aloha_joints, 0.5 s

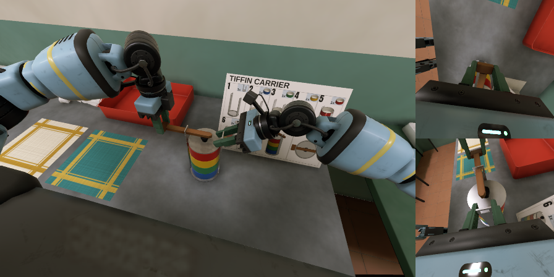R joints 92 29 -78 102 -82 45 -29, 466 59 199, -1 82 -58, 100 1 0, 28. L joints 107 49 -80 110 -90 98 -29, 464 235 214, 0 1 -100, 100 1 0, 35. Torso joints 453. Base. Head 14 50. Camera 160 19 564, 62 16 -77, 24 -97 0
[1.868, 0.854, -1.389, 1.913, -1.570, 1.718, -0.511, 0.32, 1.603, 0.514, -1.364, 1.787, -1.436, 0.785, -0.501, 0.25, 0.453, 0.000, 0.000, 0.000, 0.244, 0.873]

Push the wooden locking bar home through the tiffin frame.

[1.865, 0.801, -1.387, 1.910, -1.572, 1.714, -0.461, 0.00, 1.603, 0.514, -1.365, 1.788, -1.436, 0.784, -0.500, 0.16, 0.453, 0.000, 0.000, 0.000, 0.243, 0.872]
